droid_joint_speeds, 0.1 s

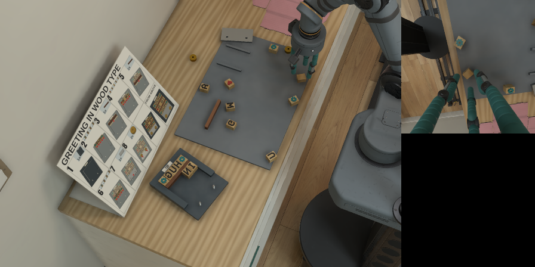R joints 87 -72 25 123 -9 36 32, 363 -236 70, 0 0 -100, 84 55 0, 44. Torso joints 724. Base. Camera 142 825 1644, 24 -40 -88, -91 -41 -6

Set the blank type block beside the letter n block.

[0.01, -0.03, 0.18, 0.04, 0.07, -0.25, 0.08, 0.66, 0.000, 0.000, 0.000, 0.00]
